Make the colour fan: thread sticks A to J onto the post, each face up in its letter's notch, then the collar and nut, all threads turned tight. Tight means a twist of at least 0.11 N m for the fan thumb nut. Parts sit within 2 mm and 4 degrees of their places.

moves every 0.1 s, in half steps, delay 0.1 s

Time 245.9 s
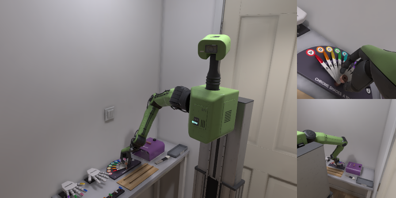C516 R464717592500600500420500560003t502534625i529558625m507545571r490541564e514607604

Rt508509499i495491498
Rt508505500i496495499
Rt507504499i496495498
Rt507504499i496496498
Rt508504498i496496497
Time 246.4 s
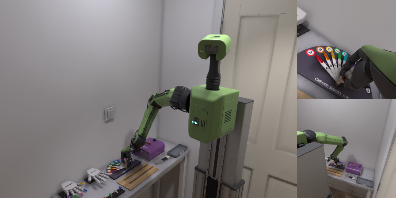C516 R464716592500600500420500560000t505536624i525555625m507545571r490541564e514607604

Rt509505498i495496497
Rt510505498i495495498
Rt510506498i495494498
Rt509508498
Rt508509498
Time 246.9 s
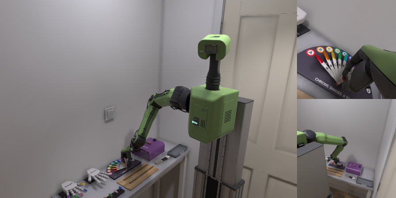C516 R464717592500600500420500561004t511533624i518559625m507545571r490541564e514607604

Rt504499500i499502500
Rt503496500i499505500
Ri499505500
Rt496497500i502503500
Rt490500500i508500500
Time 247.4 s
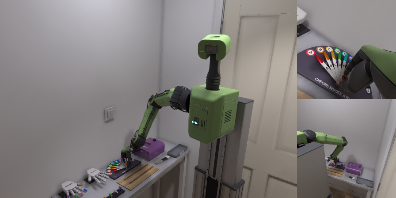C516 R464717592500600500420500560010t517529624i516563625m507545571r490541564e514607604

Rt486504500i512496500
Rt488507500i511494500
Rt496508499i505493499
Rt503509499i498492499
Rt507509499i495491498
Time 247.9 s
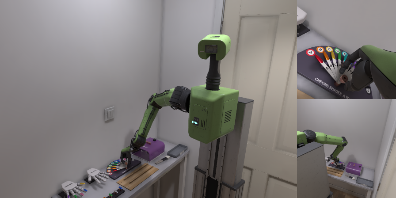C516 R464717592500600500420500561001t502535624i529557625m507545571r490541564e514607604

Rt508505500
Ri496495498
Rt507504499
Rt508504499i496496498
Rt509504498i496496497
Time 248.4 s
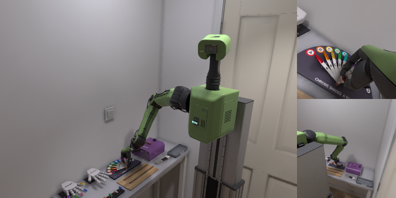C516 R464717592500600500420500560000t506536624i524556625m507545571r490541564e514607604

Rt510505498i495495498
Rt510506498i495495498
Rt510507498i496494498
hold
Rt505500500i498501500
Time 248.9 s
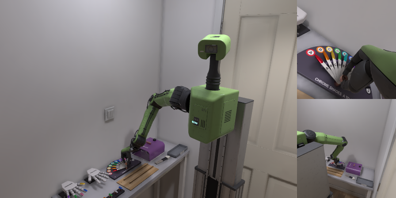C516 R464717592500600500420500560005t514532624i517559625m507545571r490541564e514607604

Rt503497500i499503500
Rt502496500i499505500
Rt499497500i501504500
Rt493499500i506502500
Rt488503500i511497500
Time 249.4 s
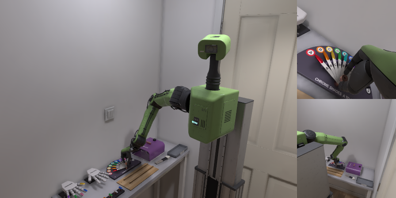C516 R464717592500600500420500560011t516528625i517564625m507545571r490541564e514607604

Rt487506500i512494500
Rt492507499i507493499
Rt499508499i500493499
Rt505509499i495491498
Rt507508499i494491498
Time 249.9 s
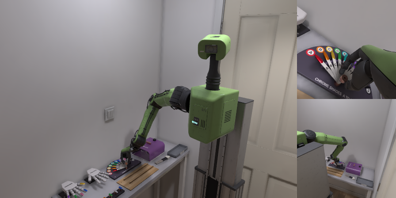C516 R464717592500600500420500561000t504537624i527555625m507545571r490541564e514607604

Rt507505500i496495499
Rt507504499
Rt508504499i497496498
Rt509504498i496496497
Rt509505498i495496497
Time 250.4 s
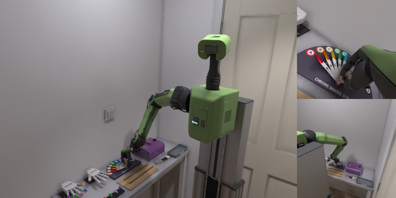C516 R464717592500600500420500560000t506535624i523557625m507545571r490541564e514607604

Rt510506498i495495497
Rt510507498i496494498
Rt509508498i497493498
Rt508509498
R499500498t504499500i498502500
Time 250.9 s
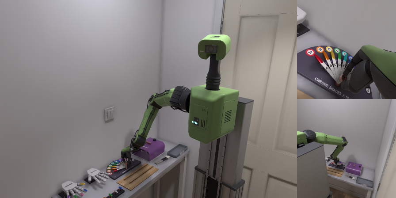C516 R464717592500600500420500561005t513532624i516560625m507545571r490541564e514607604

Rt503496500i499505500
Rt502496500
Rt496498500i504503500
Rt490501500i510499500
Rt487505500i513495500
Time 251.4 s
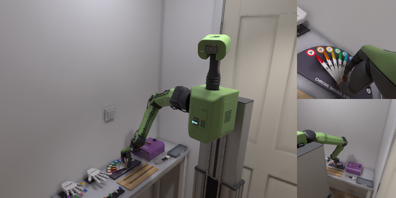C516 R464717592500600500420500560012t513528625i518565625m507545571r490541564e514608604

Rt490507499i509493499
Rt497507499i503493499
Rt503508499i497492498
Rt507509499i495491498
Rt508506500i496494499
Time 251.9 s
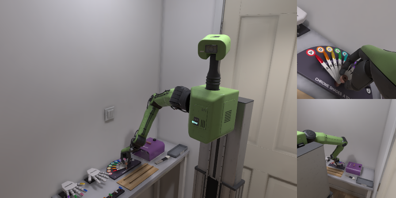C516 R464717592500600500420500560000t504536624i527555624m507545571r490541564e515608604

Ri497496499
Rt508504499i497496498
Rt508505499i496496498
Rt509505498i495496498
Rt509506498i495495498
